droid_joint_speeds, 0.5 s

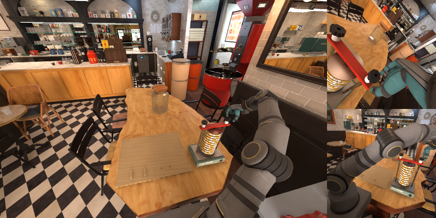R joints 69 44 39 47 3 71 -53, 472 -371 360, 1 0 -100, 99 13 1, 24, tips 13 15 105, 13 65 105, 5 37 62. Torso joints 558. Base. Camera 26 140 789, 81 -16 -56, -20 -98 0

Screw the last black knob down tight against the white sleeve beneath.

[0.11, -0.25, 0.05, 0.45, 0.08, -0.21, 0.03, 0.72, 0.000, 0.002, -0.002, -0.001, 0.002, 0.000, 0.000, 0.000, 0.000, 0.000, 0.000, 0.000, 0.000]
